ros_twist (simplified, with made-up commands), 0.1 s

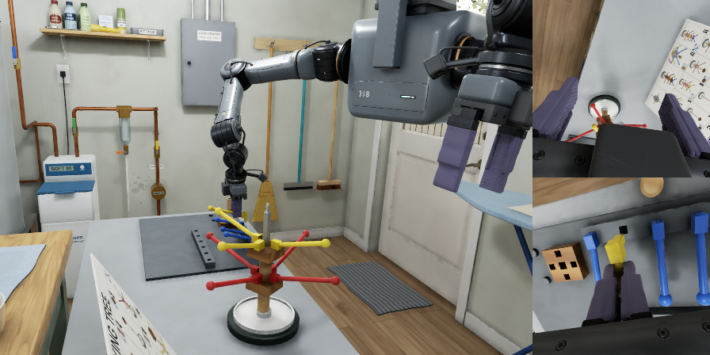R 266 -417 103, -15 -15 -98, 38 90 -20, 8. L 522 413 434, 12 -10 -99, 98 -15 14, 94. Base. Camera 1037 610 550, -64 -73 -24, -76 65 4

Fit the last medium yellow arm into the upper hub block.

right_twist: {linear: {x: 0.071, y: 0.165, z: 0.129}, angular: {x: 0.01, y: -0.01, z: 1.51}}
right_gripper: {position: 0.000}
left_twist: {linear: {x: 0.000, y: 0.000, z: 0.000}, angular: {x: 0.00, y: 0.00, z: 0.00}}
left_gripper: {position: 0.094}
cmd_vel: {linear: {x: 0.000, y: 0.000}, angular: {z: 0.00}}
